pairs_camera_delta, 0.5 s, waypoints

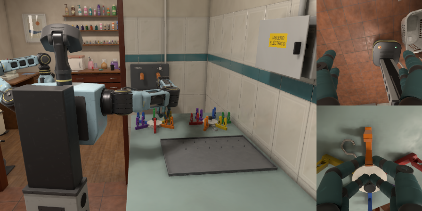R 35 68 1573, 1 96 28, -48 25 -84, 8, tips 19 -13 130, 19 12 131, -19 7 129, -19 -7 129. L -633 -46 1435, 1 96 28, 100 2 -10, 112, tips 19 66 131, 19 -66 131, -19 -66 131, -19 66 131. Base. Camera 582, -1 -96 -28

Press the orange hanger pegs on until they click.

R: position x=-2 y=+0 z=-2 rotation rx=-0.1 ry=+4.2 rz=+1.3 grip=-8 thumb thumb_x=+0 thumb_y=+5 thumb_z=-1 index index_x=+0 index_y=-7 index_z=-3 middle middle_x=+0 middle_y=-1 middle_z=+0 ring ring_x=+0 ring_y=+1 ring_z=+0 | L: position x=+0 y=+0 z=+0 | base forward=+0 left=+0 turn_left=+0.0
